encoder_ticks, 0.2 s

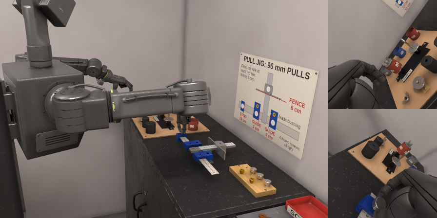R joints 93 23 -109 75 117 -40 -32, 585 -6 82, 0 0 -100, 31 95 0, 7, tips 8 26 105, 16 54 105, 6 38 59, -8 34 53, -18 34 47. L joints 100 90 -104 118 61 -37 18, 513 380 160, 32 12 -94, -90 36 -26, 53, tips 12 -6 104, 20 -72 105, 5 -72 106, -8 -34 56, -18 -33 50. Torso joints 768. Base. Camera -132 -866 561, 55 77 -33, 81 -58 2
3111,2304,810,2900,3384,1587,1679,7,8,26,105,16,54,105,6,38,59,-8,34,53,-18,34,47,3184,3067,864,3391,2743,1624,2253,53,12,-6,104,20,-72,105,5,-72,106,-8,-34,56,-18,-33,50,768,0,0,2048

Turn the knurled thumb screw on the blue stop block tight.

3112,2305,809,2901,3383,1588,1680,0,16,36,102,13,44,103,6,38,58,-8,34,54,-18,34,47,3184,3068,864,3391,2744,1623,2253,53,12,-6,104,20,-72,105,5,-72,106,-8,-34,56,-18,-33,50,768,0,0,2048
